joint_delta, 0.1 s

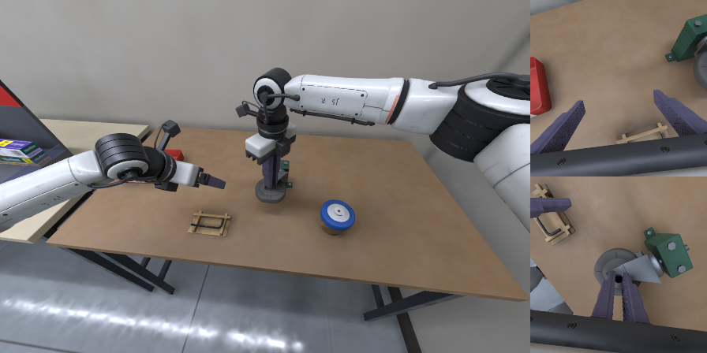R joints 96 10 -97 74 -83 86 -162, 508 -17 129, 0 0 -100, 72 -70 0, 12. L joints 60 55 -64 121 -129 74 47, 524 190 117, 55 -16 -82, -28 -96 0, 121. Torso joints 390. Base. Head 0 46. Camera 150 0 520, 69 0 -72, 0 -100 0

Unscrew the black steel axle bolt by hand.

R500500500500500500508495 B500500500 E500500
